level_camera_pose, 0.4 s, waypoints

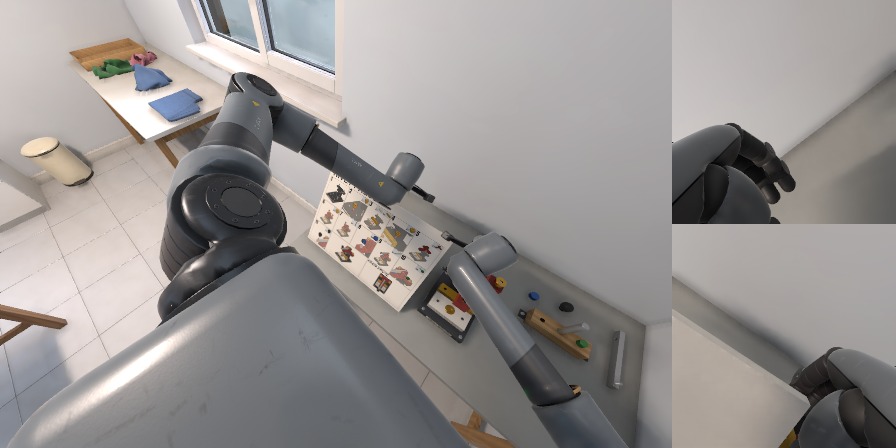R 388 608 297, 0 100 0, 75 0 67, 21, tips 14 28 123, 25 66 124, 6 65 123, -13 40 63. L 200 559 510, -17 98 9, -50 -1 -86, 35, tips 16 -21 124, 26 -72 125, 6 -73 125, -13 -40 67. Base. Head 50 55. Camera 1535, 0 82 57, 100 0 0
R597652324500600500575500567021t500500500i500500500m500500500r500500500 L550640378483598509450499414035t500500500i500500500m500500500r500500500 B500500500 E500500

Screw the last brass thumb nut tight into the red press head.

R597652324500600500512500599024t503498501i500501501m500503501r500500504 L550640377483598509450499414034
